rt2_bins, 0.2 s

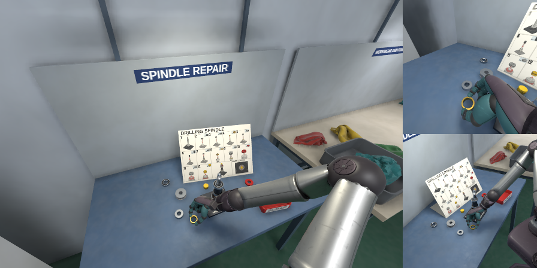R 384 224 50, -39 43 -81, 73 68 0, 18, tips 15 23 124, 15 65 125, 6 45 63, -10 43 56, -22 42 51. Base. Camera 30 161 765, 81 7 -58, 8 -100 0

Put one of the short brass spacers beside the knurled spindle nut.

0 127 128 112 127 128 128 248 128 128 128 128 128 128 128 128 128 128 128 128 128 128 128 128 128 128
